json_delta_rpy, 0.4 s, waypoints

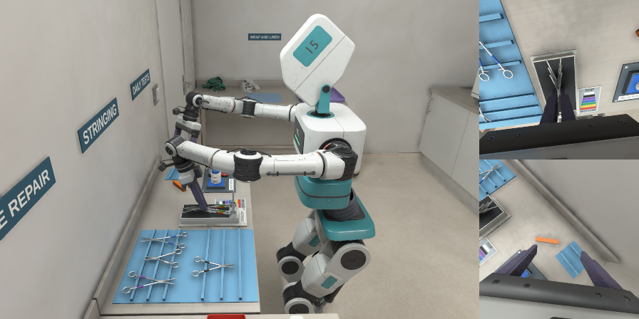R 632 -168 125, 28 23 -93, 62 -78 0, 112. L 509 129 57, -32 0 -95, 0 -100 0, 8. Base. Camera 387 1240 778, -1 -90 -43, -100 1 0

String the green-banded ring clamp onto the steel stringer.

{"left": {"position": {"x": -0.6, "y": -0.6, "z": -0.1}, "rotation": {"roll": 0.0, "pitch": 0.0, "yaw": -0.2}, "grip": 0.20}, "base": {"forward": -0.1, "left": 0.0, "turn_left": 0.0}}
